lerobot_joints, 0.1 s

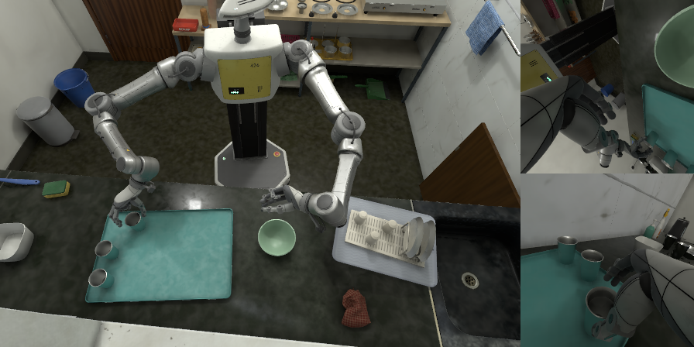R joints 29 75 -30 108 -152 84 -69, 621 -505 88, 40 -3 -91, 34 -93 18, 74, tips 11 6 134, 26 96 135, 7 96 135, -11 43 71. L joints 76 36 -71 47 -33 95 -22, 687 24 241, 6 -96 -27, 90 -6 44, 18, tips 16 -33 134, 26 -68 136, 6 -68 135, -11 -43 71. Torso joints 701. Base. Camera 1092 -23 1137, -51 4 -86, 9 100 -1
{"right_j1.pos": 29.2, "right_j2.pos": 75.1, "right_j3.pos": -29.7, "right_j4.pos": 107.6, "right_j5.pos": -152.2, "right_j6.pos": 83.9, "right_j7.pos": -69.4, "right_grip.pos": 71, "right_thumb_x.pos": 11.3, "right_thumb_y.pos": 5.8, "right_thumb_z.pos": 133.9, "right_index_x.pos": 25.6, "right_index_y.pos": 96.0, "right_index_z.pos": 135.5, "right_middle_x.pos": 6.9, "right_middle_y.pos": 95.8, "right_middle_z.pos": 135.3, "right_ring_x.pos": -10.8, "right_ring_y.pos": 43.0, "right_ring_z.pos": 71.1, "left_j1.pos": 76.5, "left_j2.pos": 36.3, "left_j3.pos": -71.2, "left_j4.pos": 46.7, "left_j5.pos": -33.3, "left_j6.pos": 95.0, "left_j7.pos": -22.1, "left_grip.pos": 18, "left_thumb_x.pos": 15.7, "left_thumb_y.pos": -33.3, "left_thumb_z.pos": 134.0, "left_index_x.pos": 25.7, "left_index_y.pos": -67.7, "left_index_z.pos": 135.8, "left_middle_x.pos": 6.4, "left_middle_y.pos": -67.9, "left_middle_z.pos": 135.3, "left_ring_x.pos": -10.8, "left_ring_y.pos": -43.0, "left_ring_z.pos": 71.3, "t1.pos": 701.4, "forward.pos": 0.0, "left.pos": 0.0, "turn_left.pos": 0.0}

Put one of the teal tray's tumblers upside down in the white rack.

{"right_j1.pos": 28.2, "right_j2.pos": 73.7, "right_j3.pos": -30.9, "right_j4.pos": 106.8, "right_j5.pos": -154.5, "right_j6.pos": 82.7, "right_j7.pos": -68.3, "right_grip.pos": 71, "right_thumb_x.pos": 11.4, "right_thumb_y.pos": 5.8, "right_thumb_z.pos": 134.0, "right_index_x.pos": 25.6, "right_index_y.pos": 95.8, "right_index_z.pos": 135.5, "right_middle_x.pos": 6.4, "right_middle_y.pos": 95.5, "right_middle_z.pos": 135.3, "right_ring_x.pos": -10.8, "right_ring_y.pos": 43.0, "right_ring_z.pos": 71.0, "left_j1.pos": 76.5, "left_j2.pos": 36.3, "left_j3.pos": -71.2, "left_j4.pos": 46.7, "left_j5.pos": -33.2, "left_j6.pos": 95.0, "left_j7.pos": -22.1, "left_grip.pos": 18, "left_thumb_x.pos": 16.1, "left_thumb_y.pos": -33.2, "left_thumb_z.pos": 134.1, "left_index_x.pos": 25.7, "left_index_y.pos": -67.7, "left_index_z.pos": 135.8, "left_middle_x.pos": 6.1, "left_middle_y.pos": -68.7, "left_middle_z.pos": 135.3, "left_ring_x.pos": -10.8, "left_ring_y.pos": -43.0, "left_ring_z.pos": 71.4, "t1.pos": 701.5, "forward.pos": -0.1, "left.pos": -0.1, "turn_left.pos": 0.0}
